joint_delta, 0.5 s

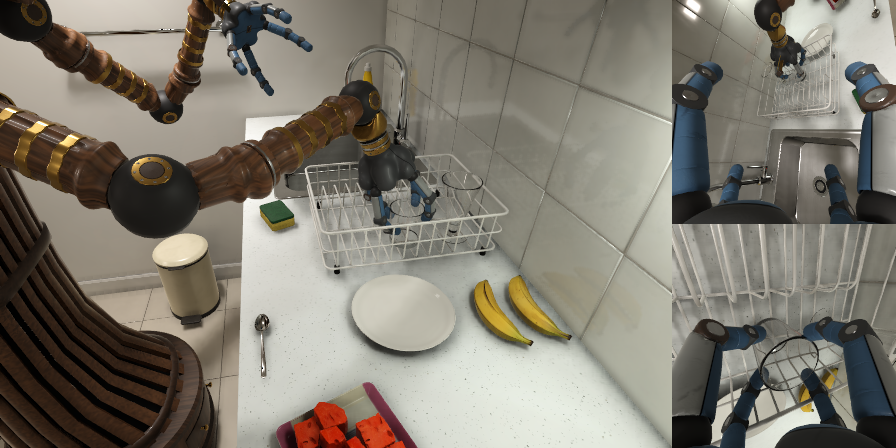R joints 30 68 -77 76 48 -80 91, 910 -171 99, 39 -3 -92, 62 -73 29, 76, tips 0 -46 179, 48 0 179, 0 50 179, -47 0 179. L joints 55 42 -44 130 71 -89 78, 662 189 377, 57 -65 -50, -79 -61 -9, 195, tips 0 110 179, 110 0 179, 0 -110 179, -110 0 179. Torso joints 426. Camera 626 -898 593, 14 82 -56, 98 -18 -1

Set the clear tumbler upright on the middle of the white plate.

R500504505504503492500482t500514494i477500491m500474491r523500491 L500500500501500500500500
